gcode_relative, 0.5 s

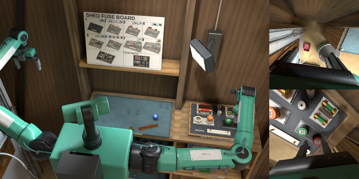R 503 -711 83, 2 0 -100, 70 -71 1, 44. L 499 476 342, 0 0 -100, 0 -100 0, 110. Base. Camera -673 -312 1387, 71 12 -69, 15 -99 -2

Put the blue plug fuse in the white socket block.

T1 G91 G1 X1.3 Y125.6 Z8.6 A-0.3 B0.7 C22.6 S47.1
